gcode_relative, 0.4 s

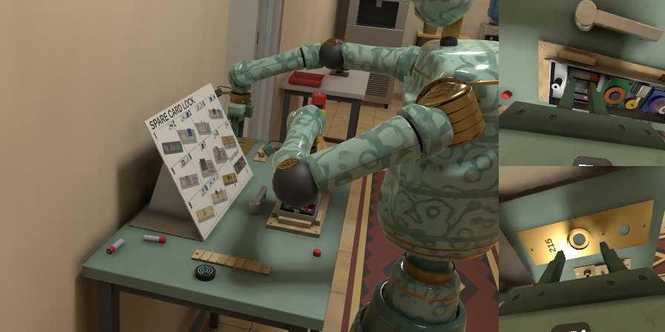R 621 -316 57, 1 -1 -100, 2 -100 1, 66. L 355 59 45, 0 0 -100, 0 -100 0, 23. Base. Camera 209 1251 613, 21 -90 -37, -96 -26 8

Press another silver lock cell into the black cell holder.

T2 G91 G1 X0.7 Y1.3 Z11.5 A-0.4 B-0.4 C-0.3 S23.7
